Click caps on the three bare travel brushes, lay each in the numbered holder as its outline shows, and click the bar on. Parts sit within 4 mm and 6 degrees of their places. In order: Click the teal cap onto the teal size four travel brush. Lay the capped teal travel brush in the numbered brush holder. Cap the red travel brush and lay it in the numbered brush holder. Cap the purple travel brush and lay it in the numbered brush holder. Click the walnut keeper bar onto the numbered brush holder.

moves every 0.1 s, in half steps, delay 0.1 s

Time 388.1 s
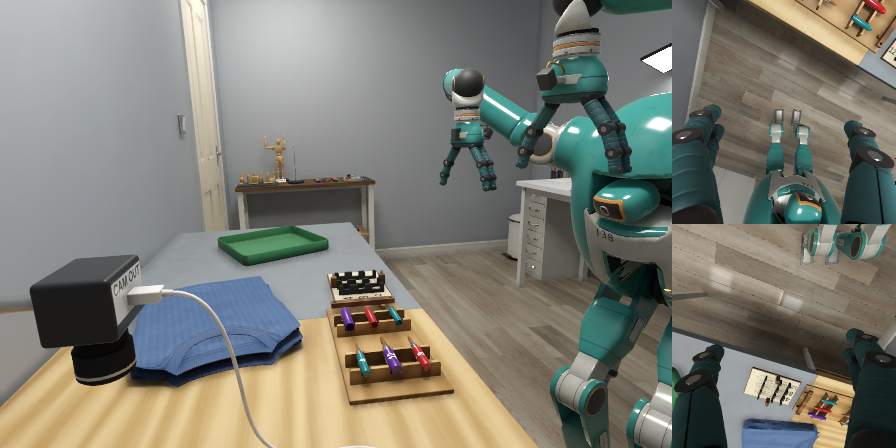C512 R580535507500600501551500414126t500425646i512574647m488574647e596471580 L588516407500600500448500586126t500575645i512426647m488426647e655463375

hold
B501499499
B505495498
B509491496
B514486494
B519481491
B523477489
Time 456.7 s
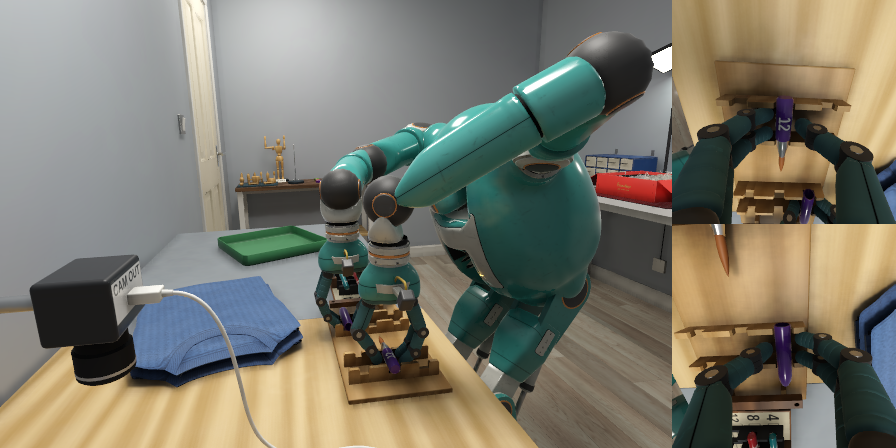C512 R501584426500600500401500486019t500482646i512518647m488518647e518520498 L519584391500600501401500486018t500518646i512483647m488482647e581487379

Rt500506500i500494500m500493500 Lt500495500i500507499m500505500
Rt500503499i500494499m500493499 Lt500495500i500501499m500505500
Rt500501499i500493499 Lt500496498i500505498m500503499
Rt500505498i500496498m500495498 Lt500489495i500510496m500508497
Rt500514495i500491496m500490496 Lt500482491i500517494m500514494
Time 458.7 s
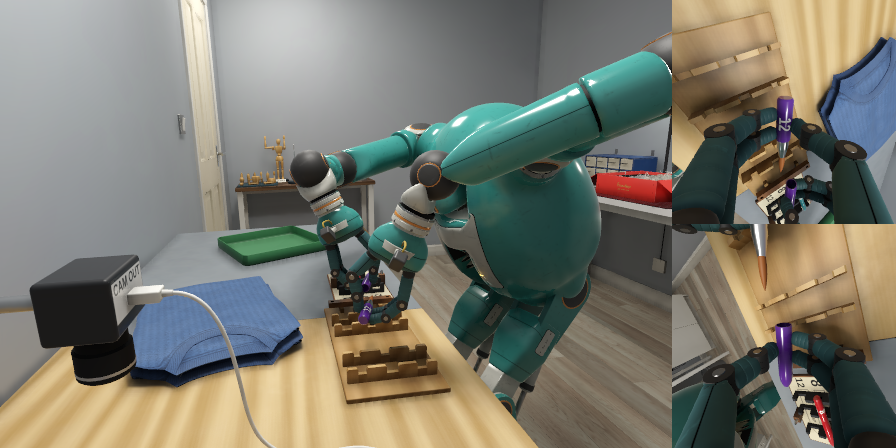C512 R513570437547587485417549526010t500487645i512515647m488514647e499528519 L510570406452587515418450526011t500514645i512486647m488486646e602488376

R523494512495542482500 L469494548507542518500
R517498507497528490500 L478498532505528508500
R506500502498512496500 L491502513502512502500
hold
L502500500
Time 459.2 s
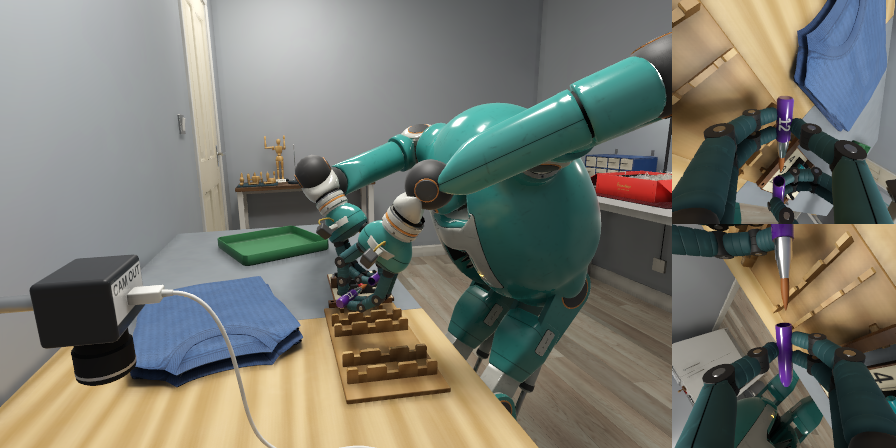C512 R517569438549582471429557541010t500487645i512515647m488514647e495535528 L505569413450582529429442541011t500514645i512486647m488486646e598489376

hold
R498502498t500518492i500484494m500483493 L500500502t500482492i500516493m500514494
R494504496500502500500t500517492i500485494m500484493 L502500504t500483493i500515494
R489504489t500516493m500485494 L507500514t500484493m500513495
R484502477i500486494 L516500525i500514494
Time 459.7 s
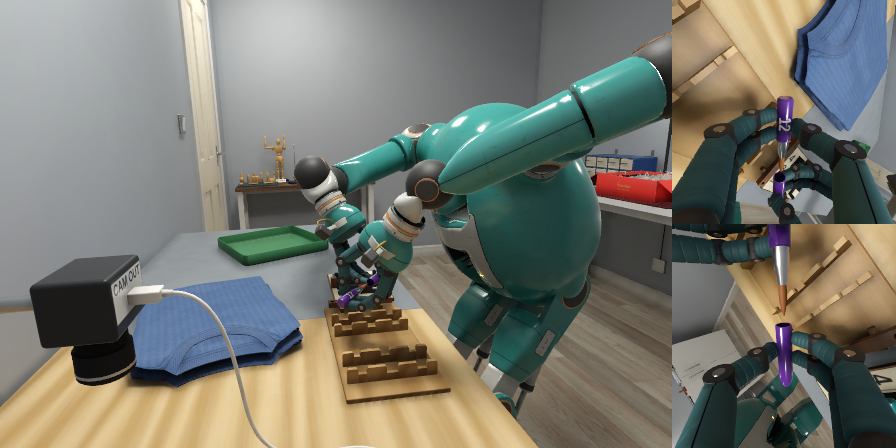C512 R515570437549582471429557542011t500487645i512515647m488514647e495534527 L506569415450582529429442541011t500514645i512486647m488486646e599489376

R484500471t500515493 L518500529t500485493m500512495
R486500471i500487495m500486494 L516500527
R489500481 L511500519i500513495
hold
hold
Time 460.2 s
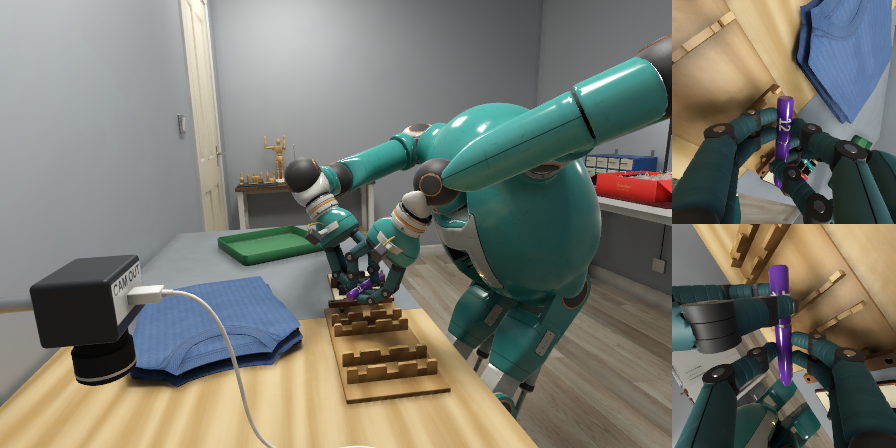C512 R512569432549582471429557541011t500486645i512514647m488514647e498531521 L509569420450582529429442541011t500514645i512486647m488486646e600489376

Lt500486494m500511496
Lt500493497i500506498m500505498
Lt500501500i500499500m500499500
Lt500502500i500498500m500498500
Lt500503500i500497500m500497500
Lt500503500i500497500m500497500
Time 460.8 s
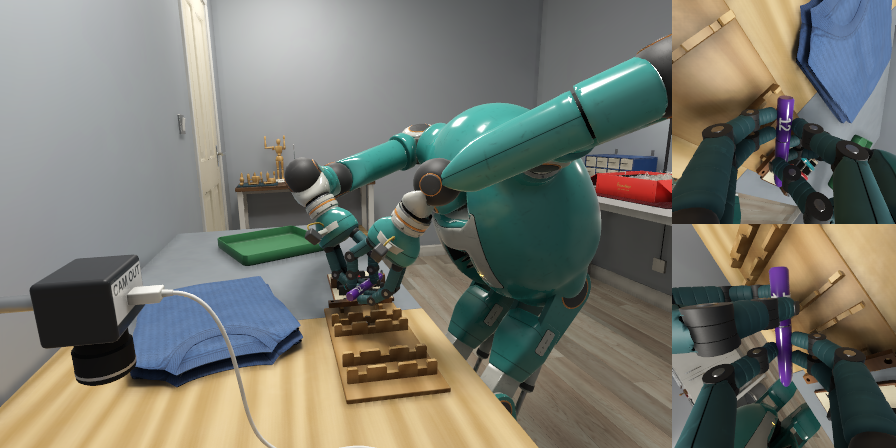C512 R512570432549582471429557541011t500486645i512514647m488514647e498531521 L509569420450582529429442541016t500517645i512484647m488484647e600489376

Lt500504500i500495500m500496500
Lm500497500
hold
Li500499500
hold
L506486498
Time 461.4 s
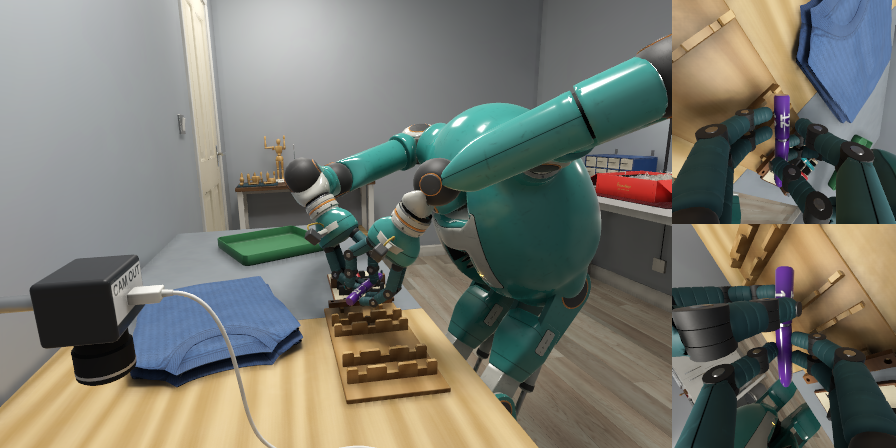C512 R512570432549582471429557542011t500486645i512514647m488514647e498531521 L509569420450582529429442541024t500521646i512479647m488480647e600489376

R496498504500500502500 L518466493
R482498529495500510500 L503452512498502496500
R462500563487502519500 L469450544497502490500e447468510
R448502588482504523500 L441454570497502486500
R447500596480504525500 L429456577495502484500
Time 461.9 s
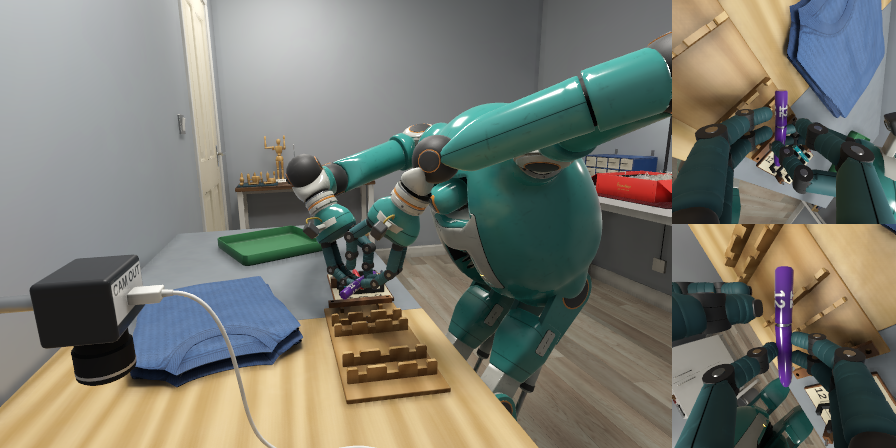C512 R507570441540585465424552539011t500486645i512514647m488514647e491534537 L507559426454584528427446542024t500521645i512479647m488480647e593483378

R449500596480506529500 L431462581495502484500
R450500594480506529500 L436464583497502484500e387458552
R448502594478506532500 L438468587497502484500e390460564
R448504590476508534500 L440472588495502484500
R456506581476510532500 L450478586495504484500
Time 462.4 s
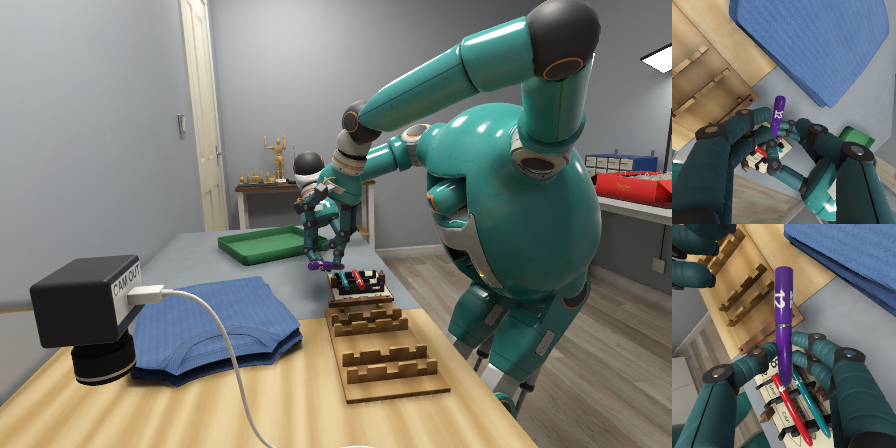C512 R492570466513584447413536535011t500486645i512514647m488514647e487538574 L489549448468591525421460546024t500521645i512479647m488480647e562473393

R465506571480510527500 L461486577495504484500
R468506562480510525500 L467492570495502486500
R466508561478512528500 L465494571497502486500
R462510565476514530500 L465498579495504484500e433502581
R461512569474516532500 L466504585495504482500e432506593
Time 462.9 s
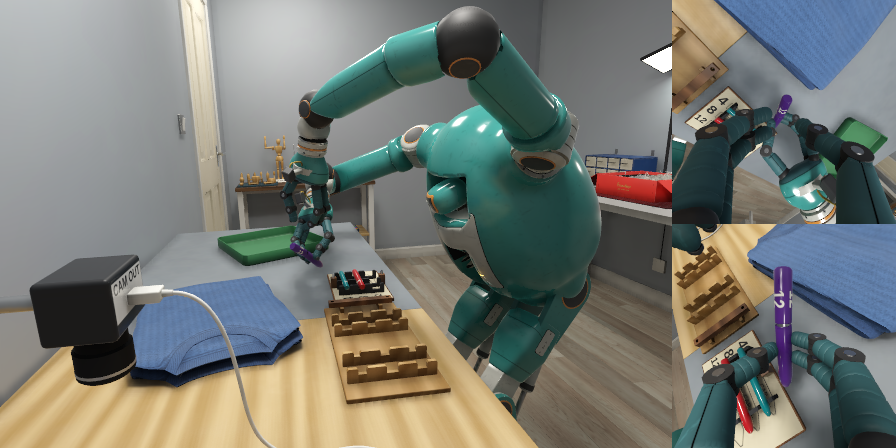C512 R481571485484570430410518539011t500486645i512514647m488514647e497542602 L478546469483596521417474550024t500521645i512479647m488480647e542472413

R463514571472518532500 L466506585495504480500
R465516567472518530500 L467508578495504482500
R466518563474516528500 L469512574493504482500
R468516556474516528500e597572545 L471512572495504484500
R472516552476518524500e604590525 L474514564495504486500
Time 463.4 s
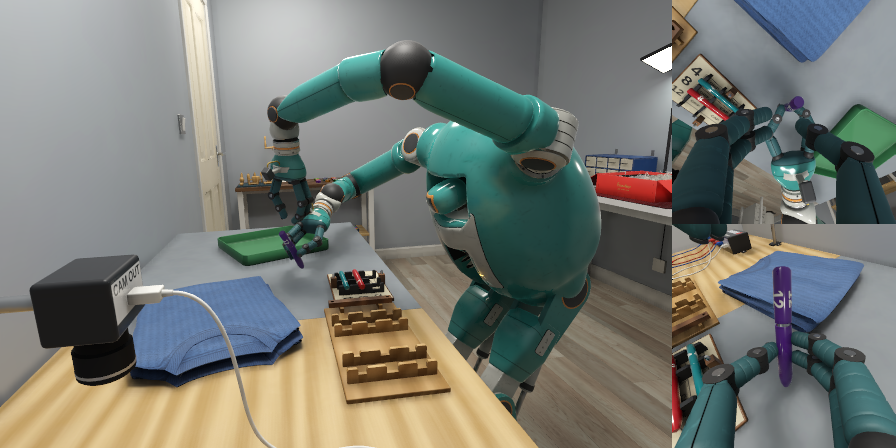C512 R471574503457543421413504549011t500486645i512514647m488514647e520553622 L470548491501599515416492554024t500521645i512479647m488480647e527480440

R473516548479516519500e597582511 L478512554495502488500
R482510531487512515500e566552501 L485506537497502492500
R491506515494506506500e532524498
Re510508497 L498500500
hold
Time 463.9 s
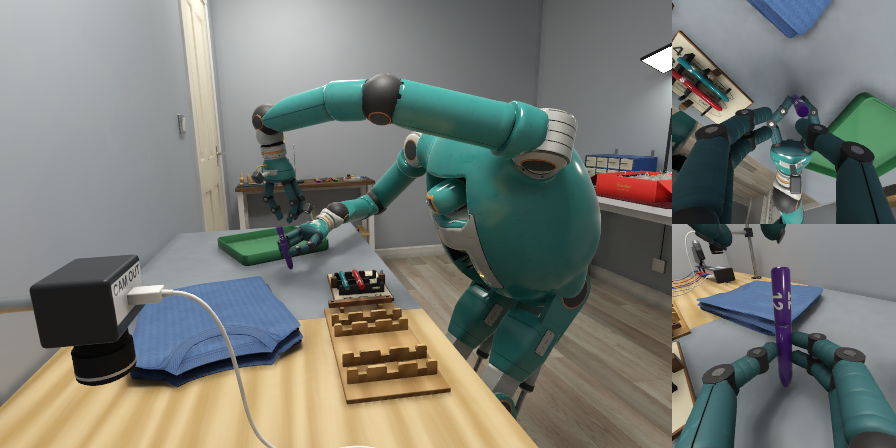C512 R466577511445526421418500557011t500486645i512514647m488514647e534565623 L466550501509599512417500556024t500521645i512479647m488480647e524486454

hold
R500502500 L498502500
R502510498 L494514498
R502518498 L490530497
R500518500e512514493 L492534499
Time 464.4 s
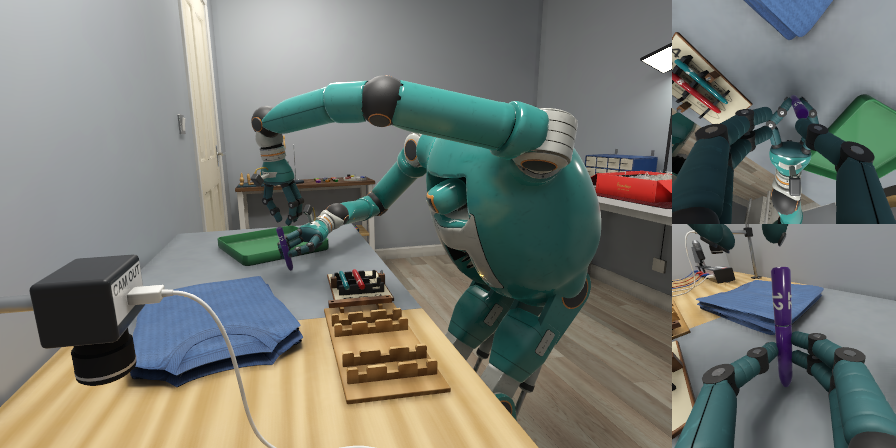C512 R466579511445526421418500557011t500486645i512514647m488514647e535566622 L465553501508599512417500556024t500521645i512479647m488480647e523489455

R498514502e512514493 L496530500
Re508508495 L498520502
R500504500 L500514502
L500512502
L502514504
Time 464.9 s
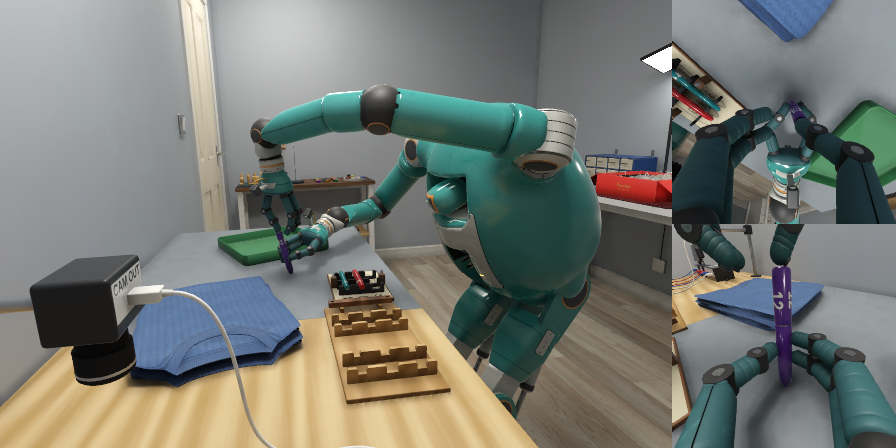C512 R466580511445526421418500557011t500486645i512514647m488514647e537568621 L464558501508599512417499556023t500520645i512479647m488480647e523491455

L504514504t500502501
hold
Lt500504502
hold
Lt500505502
hold
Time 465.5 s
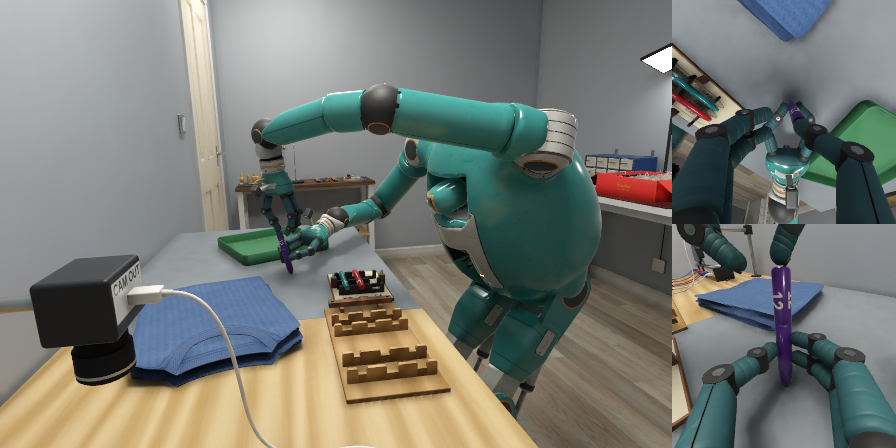C512 R466580511445526421418500557011t500486645i512514647m488514647e537568621 L464558501507599513417498556022t500519644i512479647m488480647e523491454

L506514504t500505503
L508516505t500505503
L508520505t500505503
L508524505t500505502
L508526505
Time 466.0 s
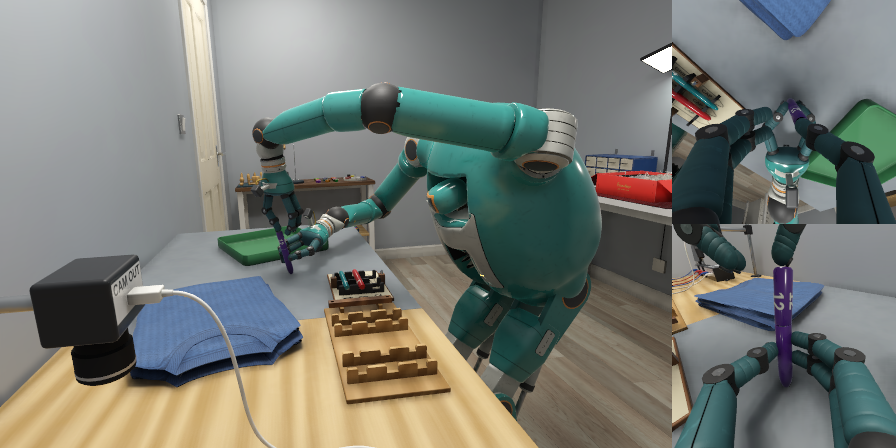C512 R466580511445526421418500557011t500486645i512514647m488514647e537568621 L464558502506599513417498556024t500521645i512479647m488480647e523490454

Rt500514494 L508526503
L508526503
Lt500506503
hold
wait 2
L510528503
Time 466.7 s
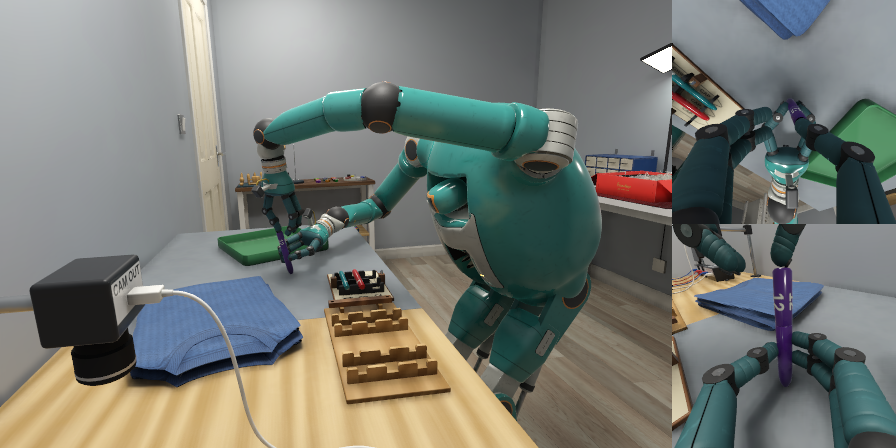C512 R466580511444526421418500557011t500486645i512515647m488514647e537568621 L464558501506599514417497555024t500520645i512479647m488480647e523490453

L508524501t500507503
L504516500
L500504500
L500492498
L498480496
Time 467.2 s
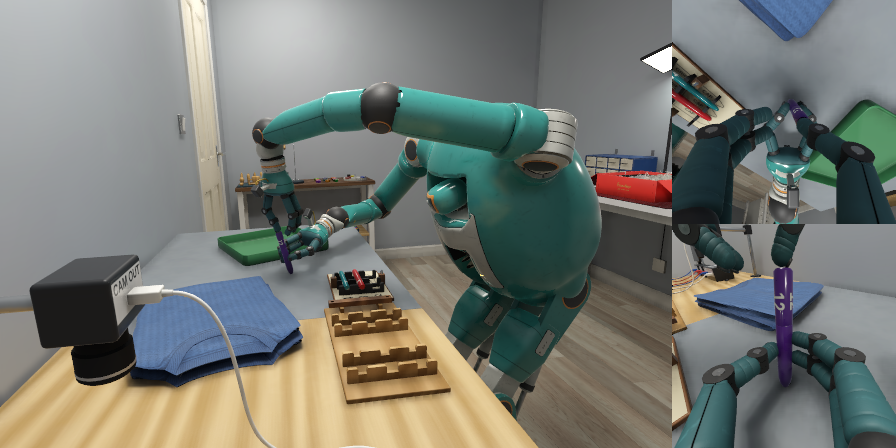C512 R466580511444526421418500557011t500486645i512515647m488514647e537568621 L464558501507599513417499556028t500524647i512479647m488480647e523491454

L496472494t500499500
L496482496t500495498
hold
Lt500496498
hold
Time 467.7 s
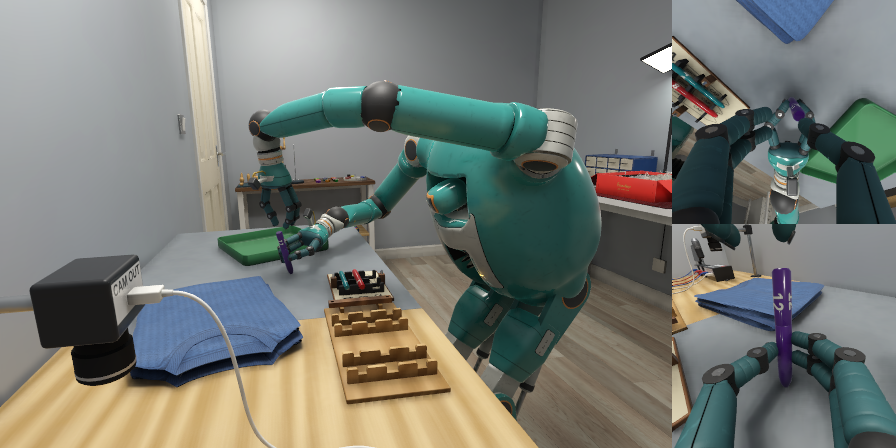C512 R466580511445526421418500557011t500486645i512515647m488514647e537568621 L464553500508599512417500556025t500522646i512479647m488480647e523490455

R500502500 L502498500t500500499i500499500m500499500
R500490500 L512482497t500501500
R500476500504498498500e488492503 L522462492
R500464496514492493500e457462509 L533452480500502500500
R499464492525488486500e421422514 L542450467498506500500
R499464490539482481500e396388507 L547458451498512500500
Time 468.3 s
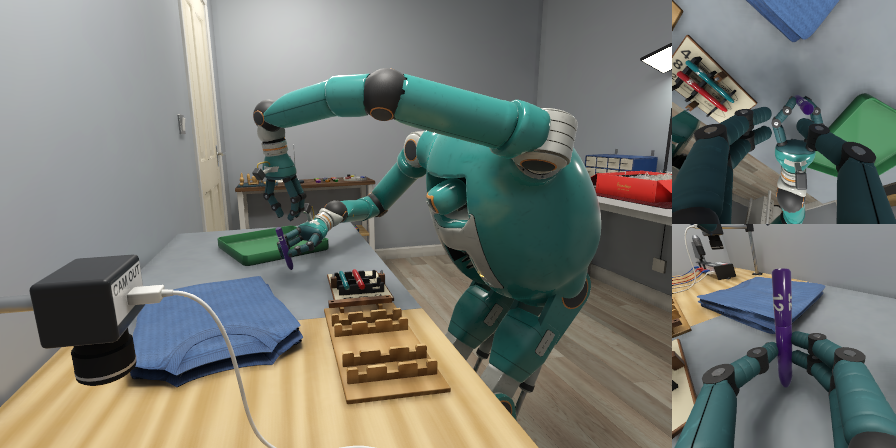C512 R466575511449533421416499554011t500486645i512514647m488514647e527559623 L469545497508599512418500557027t500522646i512479647m488479647e526480446

R501470490547480481500e391378490 L548474437498516500500
R505474486553476482500e397392467 L549492422496520500500
R513480483557476484500 L550506414496522500500
R534482476555474488500 L550516412496526502500e541482421
R556486468554474492500 L550524414494528502500
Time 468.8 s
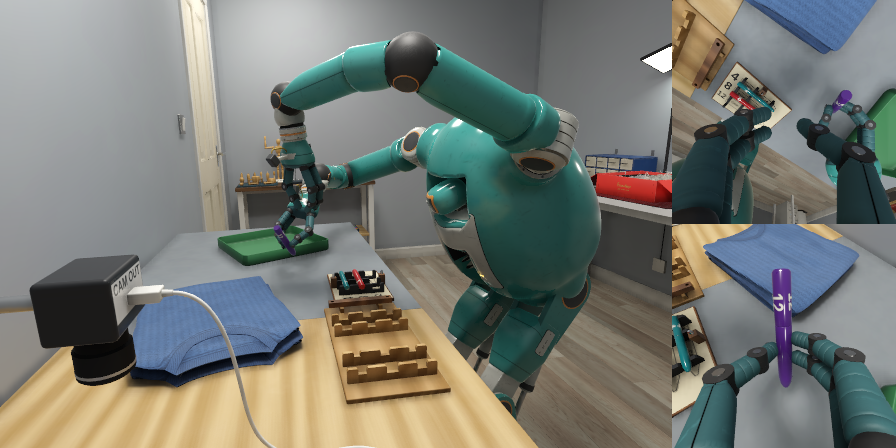C512 R468569508471574439407492535011t500486645i512514647m488514647e501535613 L483542477509599508429501570027t500522646i512479647m488479647e536472424

R572490465552476496500 L555534420494534502500
R582492462548478499500 L557546428494538502500
R586494462540482501500e450478387 L560554438492540505500
R592498464534484504500e462478382 L560560446492542507500
R594500465530484504500 L557564456494540504500
